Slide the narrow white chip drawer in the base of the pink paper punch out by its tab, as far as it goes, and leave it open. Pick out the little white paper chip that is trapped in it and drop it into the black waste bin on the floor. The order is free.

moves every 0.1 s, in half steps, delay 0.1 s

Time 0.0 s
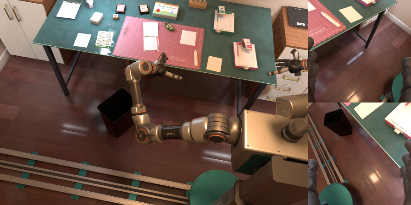C558 R689786493433567532563529572126t500425645i523574647m500574647r477574647e766787411 L539783482574553542555489417126t500576645i523426647m500426647r477426647e507801391

hold
Ri500503499r500503499
Ri500511495r500511495
Ri500517491r500517491
Ri500521487r500521487
Ri500517489r500517489
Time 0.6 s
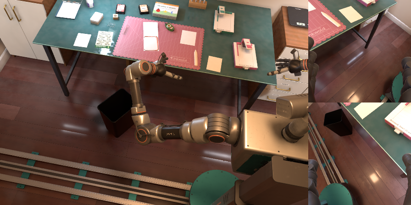C558 R689786493433567532563529572126t500425645i523589639m500574647r477589639e766787411 L539783482574553542555489417126t500576645i523426647m500426647r477426647e507801391

Ri500512492r500512492
Ri500508494r500508494
hold
Rt500501500
R498506503501504498500t500506500m500494500
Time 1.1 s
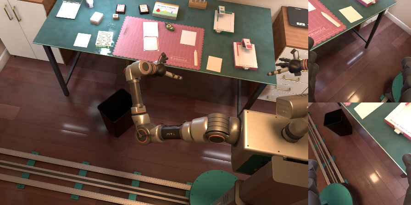C558 R689786493433567532563529572126t500424645i523602630m500574647r477602630e766787411 L539783482574553542555489417126t500576645i523426647m500426647r477426647e507801391

R492516509502510497500t500512500m500489500
R487528518506520494500t500511500m500489500
R482540527508528491500t500510499m500490499
R479546529509530489500t500508499m500489499
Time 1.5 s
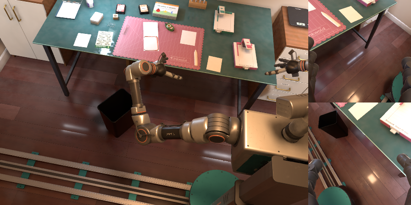C558 R687791496439568541572525565109t500435645i523603629m500562647r477603629e765788411 L539783482574553542555489417126t500576645i523426647m500426647r477426647e507801391

R478548531510532487500t500506500m500489500
R478546531510532487500t500506500m500488500
R478548531509534489500t500506500m500487500
R478548531507534488500t500508500m500488500
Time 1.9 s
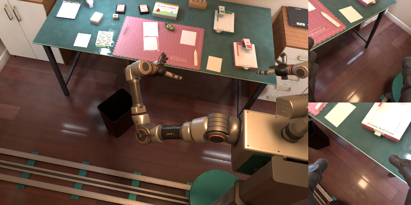C558 R683802503458570558587514547089t500442645i523603629m500549647r477603629e760791413 L539783482574553542555489417126t500576645i523426647m500426647r477426647e507801391

R478548531508532486500t500508500m500488500
R478548531510532487500t500509500m500488500
R478550531510534487500t500509500m500488500e442528518
R477550533510534487500t500509500m500495500e434528520
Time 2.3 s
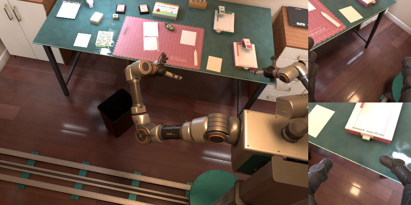C558 R679813511479568570597503525066t500451645i523603629m500535647r477603629e750796418 L539783482574553542555489417126t500576645i523426647m500426647r477426647e507801391

R477548533510534487500t500509500m500495500e434518523
R473548531507534488500t500509500m500496500e453468547
R472548530507532488500t500511500e465410574
R483542530507528488500t500512500m500498500e460404571
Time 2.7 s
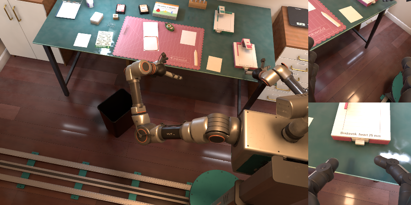C558 R673823518504565576600494501050t500460645i523603629m500528647r477603629e739789428 L539783482574553542555489417126t500576645i523426647m500426647r477426647e507801391

R492530523505522491500t500504499m500493498e456434549
R493516512503514495500t500512497i500497502m500480494r500497502e466466527
R498506503t500504499i500500499m500501500r500500499e485488510
Rt500508499i500499500m500495499r500499500
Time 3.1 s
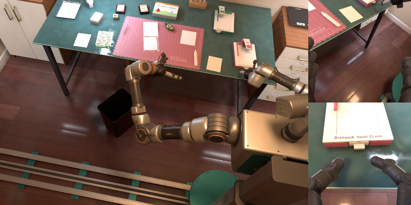C558 R672829522518561577598488486028t500471644i523601631m500517644r477601631e732780435 L539783482574553542555489417126t500576645i523426647m500426647r477426647e507801391

Rt500499501i500502498m500511503r500502498
hold
R503514515i500501500r500501500e492490507
R510532543500498500500i500501500r500501500e480478514
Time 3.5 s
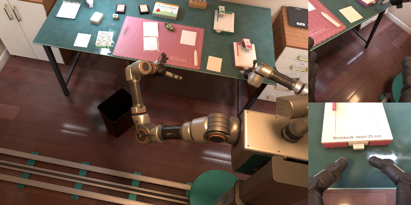C558 R672829522518561577598488486035t500472645i523602629m500525646r477602629e732779435 L539783482574553542555489417126t500576645i523426647m500426647r477426647e507801391

R513536551e475474516
R509528537e476478514
R505518524e482482511
R503512515e486488508
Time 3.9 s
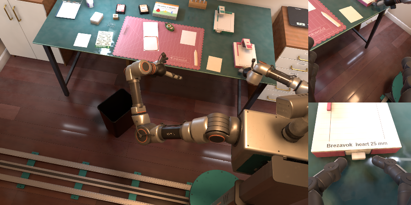C558 R674836532518561577598488487038t500471645i523603629m500526646r477603629e726774438 L539783482574553542555489417126t500576645i523426647m500426647r477426647e507801391

R503506511e493492505
hold
hold
hold
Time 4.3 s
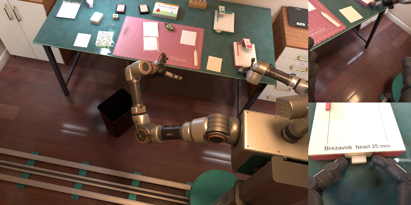C558 R674837533517561577598488488037t500472645i523603629m500526646r477603629e726773439 L539783482574553542555489417126t500576645i523426647m500426647r477426647e507801391

Rt500505500m500494500
Rt500511500m500489500
Rt500511500m500488500
Rt500510500m500495500
Rt500504500m500500499
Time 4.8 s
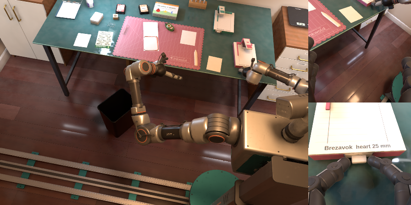C558 R674838533517561577598488488022t500478645i523603629m500518647r477603629e726773439 L539783482574553542555489417126t500576645i523426647m500426647r477426647e507801391

Rt500504498i500499501m500492497r500499501
Rt500511495i500496503m500481492r500496503
Rt500518492i500493506m500471487r500493506
Rt500519492i500494505m500472486r500494505
Ri500494505m500473487r500494505
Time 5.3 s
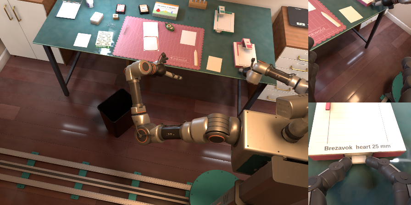C558 R674838533517561577598488488020t500479645i523597634m500516646r477597634e726773439 L539783482574553542555489417126t500576645i523426647m500426647r477426647e507801391

Ri500494505r500494505
Ri500493505r500493505
hold
R501500494
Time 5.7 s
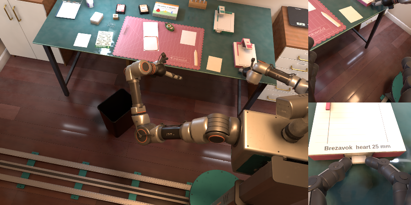C558 R674838533517561577598488488020t500479645i523589640m500516646r477589640e726773439 L539783482574553542555489417126t500576645i523426647m500426647r477426647e507801391

R501500487e503492502
R499500469e512480502
R497500452e515468506
R496502438e519470504
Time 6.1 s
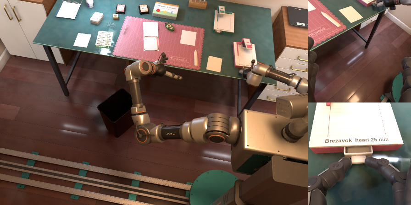C558 R674837527517561578598488488000t500488642i523586642m500501640r477586642e728769440 L539783482574553542555489417126t500576645i523426647m500426647r477426647e507801391

R493500427t500512496m500487495
R492500417t500509497i500503498m500491497
R492500433t500494503i500517487m500511506r500517487
R497500469t500495503i500514489m500513506r500514489
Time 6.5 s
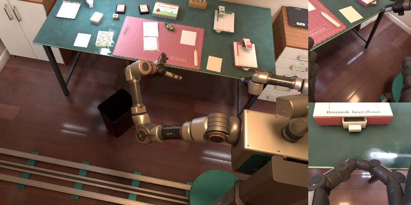C558 R673838511517561578598488487000t500488642i523589640m500502642r477588640e734767439 L539783482574553542555489417126t500576645i523426647m500426647r477426647e507801391

Ri500511492r500511491
Ri500505495r500505495
R501500507t500495501i500504496m500507501r500505496
R499500522t500490500m500511500
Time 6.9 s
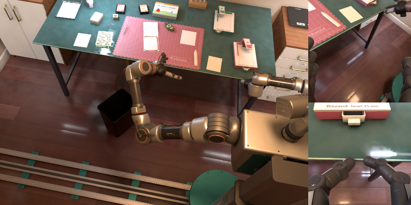C558 R673838511518561577598488487013t500484645i523600631m500515647r477601631e734767439 L539783482574553542555489417126t500576645i523426647m500426647r477426647e507801391

R500500541t500489500m500511500
R502500557t500491500
R505500560
R504500553m500502500
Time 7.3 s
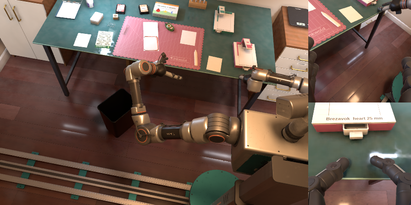C558 R673838522518561577598488487034t500473645i523602629m500525647r477603629e729767440 L539783482574553542555489417126t500576645i523426647m500426647r477426647e507801391

R505502544
R503502531
R502502524
R501502519
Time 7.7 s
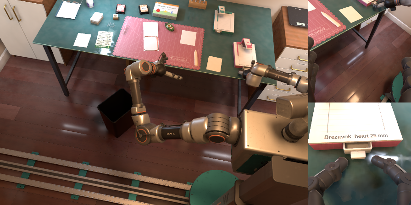C558 R674838530518561577598488487036t500473645i523602629m500526647r477603629e725768441 L539783482574553542555489417126t500576645i523426647m500426647r477426647e507801391

R500502512
hold
hold
Rt500501500m500498500
Rt500507500m500492500
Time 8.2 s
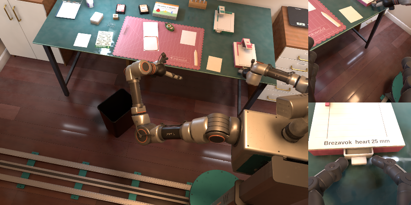C558 R674838531518561577598488487035t500473645i523602629m500526647r477603629e725768441 L539783482574553542555489417126t500576645i523426647m500426647r477426647e507801391

Rt500509500m500491500
Rt500506499i500499501m500492498r500499501
Rt500510496i500497503m500483493r500496503
Rt500514494i500495504m500475489r500493506
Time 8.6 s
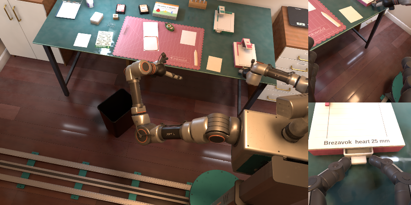C558 R674838531518561577598488487027t500478645i523601630m500522647r477602630e725768441 L539783482574553542555489417126t500576645i523426647m500426647r477426647e507801391

Ri500494505r500494505
R500500500t500516494i500494505m500473488r500494505
Rt500518493i500494505m500470486r500494505
Rt500519492i500493505m500468485r500493505
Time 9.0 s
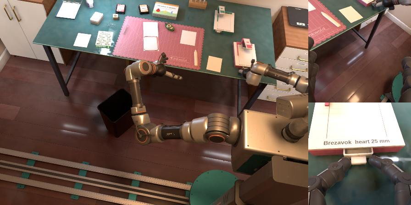C558 R674838531518561577598488487027t500478645i523595635m500522647r477594636e725768441 L539783482574553542555489417126t500576645i523426647m500426647r477426647e507801391

Ri500493504
Ri500493504
R499500502495500497500i500493504
R499498502490502497500i500493504
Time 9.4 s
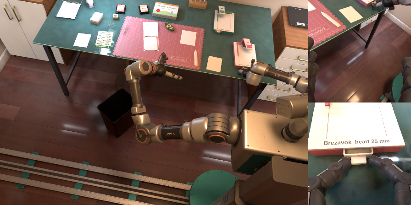C558 R674838531518562576598487487027t500478645i523587640m500522647r477586642e724768441 L539783482574553542555489417126t500576645i523426647m500426647r477426647e507801391

R501498503488502498500i500493504
R501498503489500496500i500493503m500468484
R502498501493500496500
R500500500
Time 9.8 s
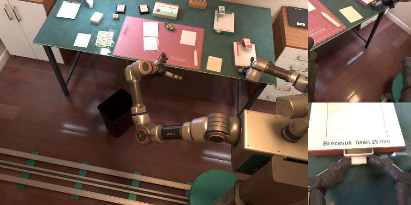C558 R674838532520567571598485487027t500478644i523578645m500522647r477586642e722767441 L539783482574553542555489417126t500576645i523426647m500426647r477426647e507801391

hold
hold
R500500500500506500500t500518493i500502500m500470485r500504497
R498500499499510502500t500511496i500509496m500479491r500508494
Rt500502499i500518490m500494497r500514489
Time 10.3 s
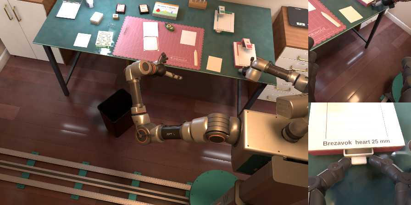C558 R674838531521568571598486485025t500478644i523579645m500521647r477586642e721767441 L539783482574553542555489417126t500576645i523426647m500426647r477426647e507801391

Rt500495501i500514492m500508502r500514490
Rt500490503i500513491
Ri500511491r500506495
Rt500496501r500504497
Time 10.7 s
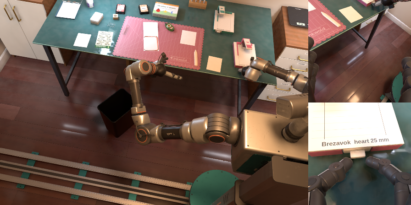C558 R674838531522568570598486483026t500477644i523596635m500521646r477597634e721767441 L539783482574553542555489417126t500576645i523426647m500426647r477426647e507801391

R500502500r500504496
Rr500504497
Rt500498501r500504496
Rt500504500m500495500r500505496
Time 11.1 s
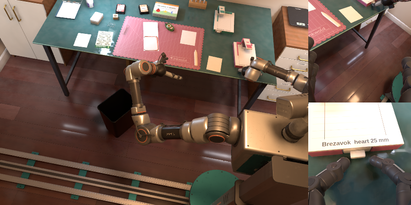C558 R674838531522568570598486483030t500476645i523602629m500523647r477599633e721767441 L539783482574553542555489417126t500576645i523426647m500426647r477426647e507801391

hold
Rt500505500m500495500
Rt500504500m500495500
Rt500504500m500495500
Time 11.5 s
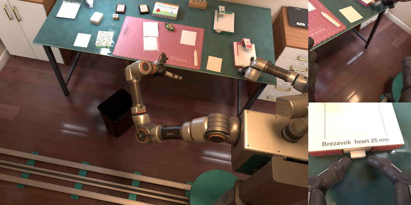C558 R674838531522568570598486483021t500479645i523603629m500518647r477603629e721767441 L539783482574553542555489417126t500576645i523426647m500426647r477426647e507801391

Rt500504500
Rt500504499i500499501m500493498r500499501
Rt500505498i500496504m500493497r500496503
Rt500506498i500495504m500492497r500496504
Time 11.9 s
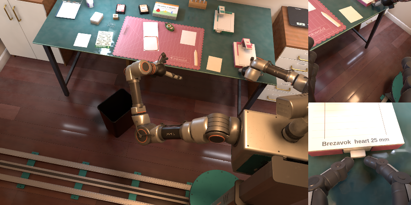C558 R674838531522568570598486483012t500483644i523602629m500512646r477603629e721767441 L539783482574553542555489417126t500576645i523426647m500426647r477426647e507801391

Rt500506498i500494505m500492497r500494505
Rt500504499i500494505r500494505
Ri500494505r500494505
Ri500493505m500494498r500494505
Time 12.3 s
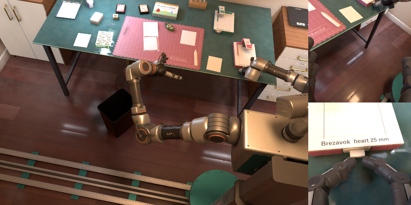C558 R674838531522568570598486483007t500486643i523596635m500511645r477596635e721767441 L539783482574553542555489417126t500576645i523426647m500426647r477426647e507801391

R499498502502498501500t500501500i500496502m500496498r500496502
R500498500502496501500t500496501i500503497m500502500r500502498
R500498500501496503500t500491502i500510492m500510501r500507494
Rt500489501i500511492m500512501r500511491
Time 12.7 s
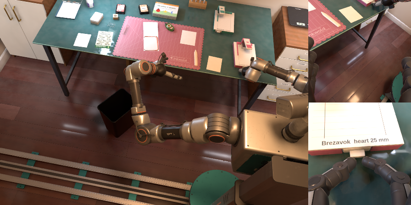C558 R674838531520568571598487485009t500485644i523593637m500512645r477593637e722767441 L539783482574553542555489417126t500576645i523426647m500426647r477426647e507801391

R501502503t500489501i500508494
R502502505t500493500
R501500507t500497500
R500500509
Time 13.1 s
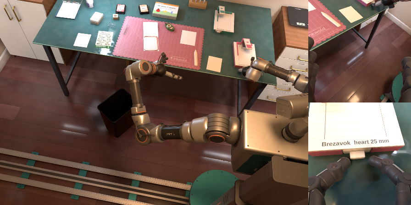C558 R674838532519568571598487485030t500475645i523603629m500523646r477602630e722767441 L539783482574553542555489417126t500576645i523426647m500426647r477426647e507801391

R500500509
R500500509
R502500505
hold
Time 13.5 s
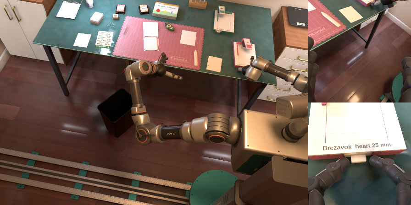C558 R673838534519568571598487485031t500475645i523603629m500523646r477602629e721767441 L539783482574553542555489417126t500576645i523426647m500426647r477426647e507801391

R502502504
hold
Rt500500501
Rt500505500m500495500
Rt500510500m500490500
Rt500505499i500499501m500492498r500499501
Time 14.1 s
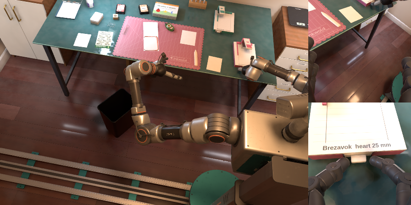C558 R673838534519568571598487486028t500476645i523603629m500521646r477602629e721767441 L539783482574553542555489417126t500576645i523426647m500426647r477426647e507801391

Rt500513496i500497503m500481493r500497503
Rt500521491i500494505m500471485r500495504
R503500502t500523490i500492506m500468483r500494505
Ri500493505r500494505
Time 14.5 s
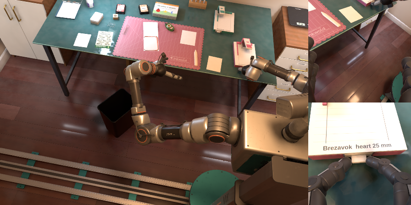C558 R673838534519568571598488486021t500478645i523599633m500517646r477599632e721767441 L539783482574553542555489417126t500576645i523426647m500426647r477426647e507801391

Rt500524489i500494505m500468483r500494505
Ri500493504r500493505
Ri500493504r500493504
Ri500493504r500493504
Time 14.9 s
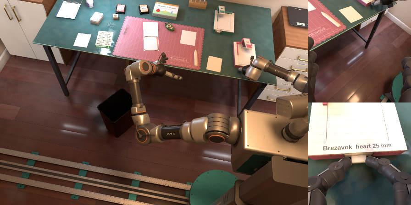C558 R673838534518568571598488486021t500478645i523590639m500517646r477591638e721767441 L539783482574553542555489417126t500576645i523426647m500426647r477426647e507801391

Rt500513496i500500501m500483493r500499501
R502498501t500499500i500504498m500499500r500504498
R501498503m500501500r500505497
R500498504t500498500i500502498m500502500
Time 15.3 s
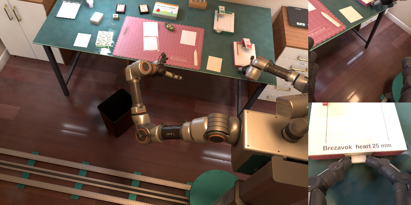C558 R674838534519568571598488486022t500477645i523590640m500517646r477590639e721767441 L539783482574553542555489417126t500576645i523426647m500426647r477426647e507801391

Ri500504497
Ri500506496
hold
Ri500504497
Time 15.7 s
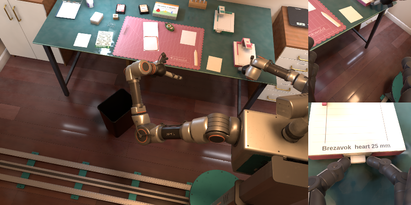C558 R673838534519568571598487486025t500477645i523590640m500519646r477592637e720767442 L539783482574553542555489417126t500576645i523426647m500426647r477426647e507801391

Rt500499500i500502498
Rt500500499i500511491m500496501r500510492
Rt500501500
Rt500500501m500496500
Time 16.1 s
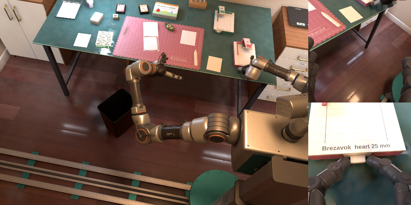C558 R673838534519568571598487485024t500476645i523597634m500518647r477597634e720767442 L539783482574553542555489417126t500576645i523426647m500426647r477426647e507801391

Rt500504499i500503498m500494497
Rt500513496i500498502m500481491r500497503
Rt500521491i500494505m500470484r500494505
Rt500523490i500494505m500468482
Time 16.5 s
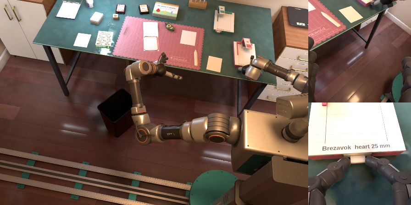C558 R673838534519568571598487486021t500477645i523601631m500516646r477601631e720767442 L539783482574553542555489417126t500576645i523426647m500426647r477426647e507801391

Rt500524490i500494505m500468482r500494505
Ri500494505r500494505
Ri500493505m500468483r500493505
hold
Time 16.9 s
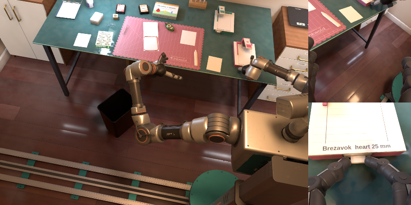C558 R673838534519568571598487486020t500477645i523594637m500515646r477593637e720767442 L539783482574553542555489417126t500576645i523426647m500426647r477426647e507801391

R500500500
R500500496i500496502r500496502
R500500488i500496502r500496502
R498500483i500495503r500495503
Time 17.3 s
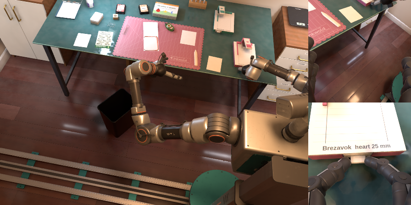C558 R673838534519568571598487486020t500477645i523588641m500515646r477587641e721767441 L539783482574553542555489417126t500576645i523426647m500426647r477426647e507801391

R498500476i500495503r500495503
R498500471
R497500464
R496500454
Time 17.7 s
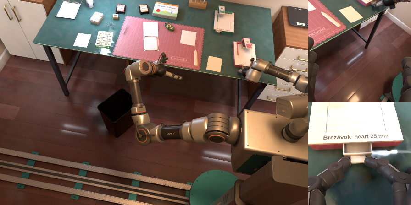C558 R673838528519568571598488486020t500477645i523583643m500515646r477582644e725766441 L539783482574553542555489417126t500576645i523426647m500426647r477426647e507801391

R494500441
R494500434
R494500430
R494500425
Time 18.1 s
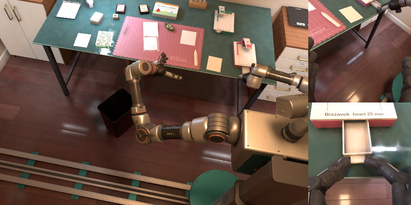C558 R671838515519567571598488486020t500477645i523582644m500515646r477582644e731766440 L539783482574553542555489417126t500576645i523426647m500426647r477426647e507801391

R492500424
R493500427
R493500432
R493500439
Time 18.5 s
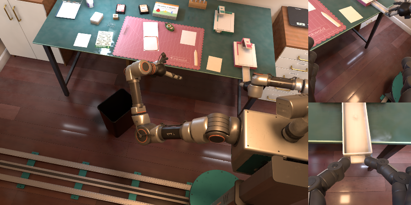C558 R670838499518568571598488486020t500477645i523582644m500515646r477582644e735767439 L539783482574553542555489417126t500576645i523426647m500426647r477426647e507801391

R495500449
R496500459
R497500469
R498500478
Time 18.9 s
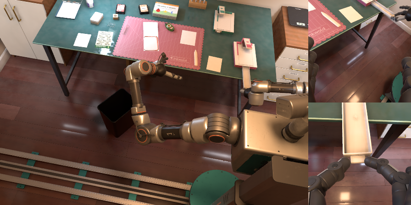C558 R669838488519568571598488486020t500477645i523582644m500515646r477582644e735767438 L539783482574553542555489417126t500576645i523426647m500426647r477426647e507801391

R498500487
hold
hold
R500500500
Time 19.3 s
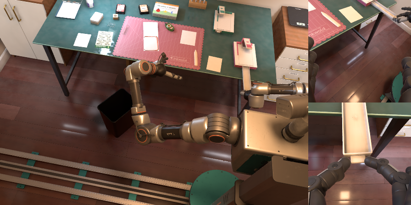C558 R668838486519568571598487486020t500477645i523582644m500515646r477582644e735768438 L539783482574553542555489417126t500576645i523426647m500426647r477426647e507801391

hold
Rt500513496m500483493
Rt500499500m500499500
Rm500501500
Rt500498500m500501500
Rt500497500m500502500
Rt500497500m500502500
Rm500503499
